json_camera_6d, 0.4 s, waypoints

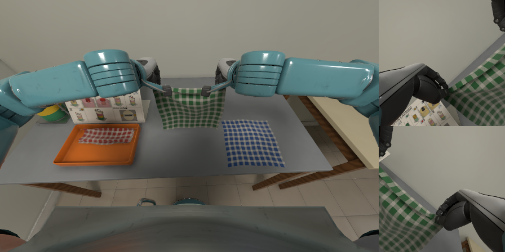R 104 -138 437, 0 26 96, 0 -96 26, 0, tips 16 43 122, 21 57 125, 5 57 124. L -116 -139 435, 0 26 97, 0 97 -26, 0, tips 18 -44 122, 23 -58 125, 5 -50 122. Base. Head 0 55. Camera 611, 0 -57 -82
{"right": {"position": [0.104, -0.138, 0.437], "rotation": [-1.000, 0.002, 0.001, -0.002, -0.965, 0.264], "gripper": 0.000, "thumb": [0.016, 0.043, 0.122], "index": [0.021, 0.057, 0.125], "middle": [0.005, 0.057, 0.124]}, "left": {"position": [-0.116, -0.139, 0.435], "rotation": [1.000, -0.003, 0.001, 0.003, 0.966, -0.257], "gripper": 0.000, "thumb": [0.018, -0.044, 0.122], "index": [0.023, -0.058, 0.125], "middle": [0.005, -0.050, 0.122]}, "base": [0.000, 0.000, 0.000], "head": [0.001, 0.961]}

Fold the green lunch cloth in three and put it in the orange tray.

{"right": {"position": [0.104, -0.138, 0.437], "rotation": [-1.000, 0.002, 0.001, -0.002, -0.965, 0.264], "gripper": 0.000, "thumb": [0.019, 0.067, 0.110], "index": [0.020, 0.040, 0.117], "middle": [0.004, 0.050, 0.121]}, "left": {"position": [-0.116, -0.139, 0.435], "rotation": [1.000, -0.003, 0.001, 0.003, 0.966, -0.257], "gripper": 0.000, "thumb": [0.018, -0.067, 0.110], "index": [0.020, -0.038, 0.116], "middle": [0.005, -0.047, 0.120]}, "base": [0.000, 0.000, 0.000], "head": [0.001, 0.960]}
